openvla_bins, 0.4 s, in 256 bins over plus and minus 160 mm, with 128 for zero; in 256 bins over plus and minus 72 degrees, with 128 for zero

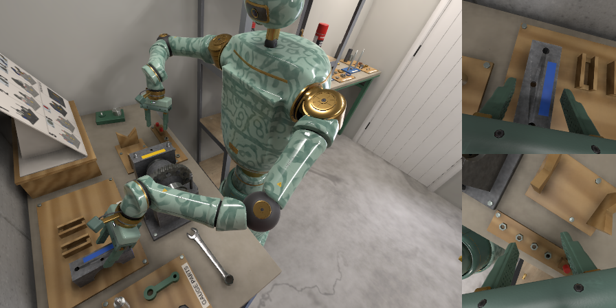R -306 -120 898, -14 83 54, -98 -20 4, 60. L -337 260 582, -58 78 24, -59 -60 54, 64. Base. Camera 1501, 11 -72 -68

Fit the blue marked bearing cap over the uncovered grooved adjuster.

128 128 128 128 128 128 140 122 135 131 128 128 128 148 128 128 128
